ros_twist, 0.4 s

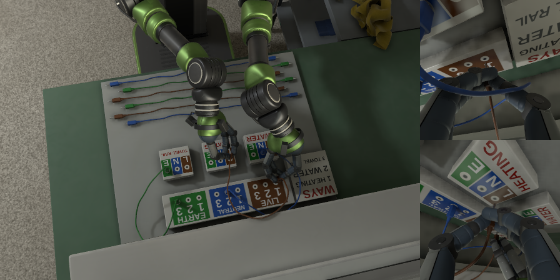R 691 15 84, 51 34 -79, -74 64 -21, 0, tips 0 -8 144, 12 -1 142, -12 11 146. L 779 142 83, 61 -9 -79, 40 89 21, 0, tips 0 6 144, 12 1 143, -12 -12 148. Base. Camera 899 -114 992, -27 9 -96, 20 98 4

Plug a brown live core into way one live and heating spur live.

right_twist: {linear: {x: 0.001, y: -0.002, z: -0.018}, angular: {x: 0.00, y: 0.00, z: 0.00}}
right_gripper: {position: 0.000}
right_thumb: {thumb_x: 0.000, thumb_y: 0.000, thumb_z: 0.000}
right_index: {index_x: 0.000, index_y: 0.000, index_z: 0.000}
right_middle: {middle_x: 0.000, middle_y: 0.000, middle_z: 0.000}
left_twist: {linear: {x: -0.001, y: 0.000, z: -0.015}, angular: {x: 0.00, y: 0.00, z: 0.00}}
left_gripper: {position: 0.000}
left_thumb: {thumb_x: 0.000, thumb_y: 0.000, thumb_z: 0.000}
left_index: {index_x: 0.000, index_y: 0.000, index_z: 0.000}
left_middle: {middle_x: 0.000, middle_y: 0.000, middle_z: 0.000}
cmd_vel: {linear: {x: 0.000, y: 0.000}, angular: {z: 0.000}}
